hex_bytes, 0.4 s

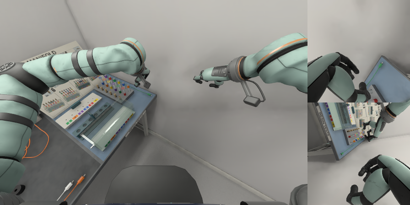R 199 267 301, 22 87 45, -90 0 44, 14, tips 14 21 91, 14 58 92, 6 36 62. L -62 318 368, -30 95 11, -49 -6 -87, 13, tips 14 -21 90, 14 -58 92, 5 -36 62. Base. Head 0 46. Camera 1390, 0 78 62, 100 0 0

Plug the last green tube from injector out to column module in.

800800800800800800D448008008008008008008008008007D85A4AB783F66B7FAD46800800800800800800800800800800800800800800
